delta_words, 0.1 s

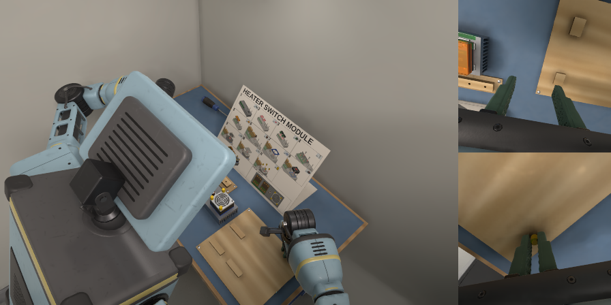R 219 951 386, 1 100 1, -14 0 99, 11. L -192 846 791, 1 100 0, -62 1 78, 55. Base. Camera 973, 3 76 64, 100 -4 0

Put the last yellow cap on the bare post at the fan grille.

R left 14 up 24 away 12 close 11 L right 0 B500500500
